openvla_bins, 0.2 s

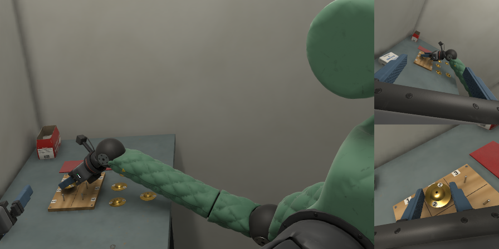R -377 178 1471, -73 45 52, 36 -39 85, 50. L -389 159 971, 1 -33 94, 94 -32 -13, 110. Camera 766, -6 -92 -39

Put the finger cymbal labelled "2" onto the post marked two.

128 130 130 128 128 128 97 128 128 128 128 128 128 255
